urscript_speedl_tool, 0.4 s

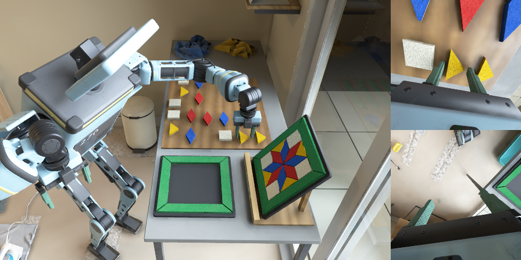R -358 737 561, 0 100 0, 67 0 74, 110. L 219 956 1034, 0 100 0, 100 0 -2, 54. Base. Camera 988, 0 67 74, 100 0 0

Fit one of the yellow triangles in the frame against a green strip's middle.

speedl(in_tool([0.000, 0.000, 0.000, 0.00, 0.00, 0.00]), a=5) # right
rq_move(0) # right
speedl(in_tool([0.000, 0.000, 0.001, 0.00, 0.00, 0.00]), a=5) # left
rq_move(144) # left
set_base([0.000, 0.000, 0.000])
